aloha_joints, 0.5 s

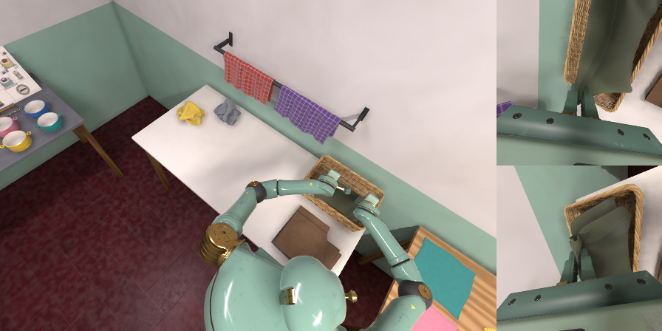R joints 84 21 -90 81 60 -77 4, 661 -96 267, 71 0 -70, -70 0 -71, 8. L joints 64 15 -59 80 48 -92 -10, 657 87 263, 70 1 -71, -71 0 -70, 8. Torso joints 398. Base. Camera -61 89 1288, 42 29 -86, 64 -77 6
[1.115, 0.256, -1.024, 1.404, 0.837, -1.606, -0.176, 0.07, 1.467, 0.375, -1.571, 1.416, 1.046, -1.350, 0.062, 0.07, 0.398, 0.000, 0.000, 0.000]

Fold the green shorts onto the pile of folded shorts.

[1.114, 0.257, -1.025, 1.407, 0.834, -1.606, -0.174, 0.04, 1.467, 0.376, -1.571, 1.419, 1.043, -1.351, 0.065, 0.04, 0.398, 0.000, 0.000, 0.000]
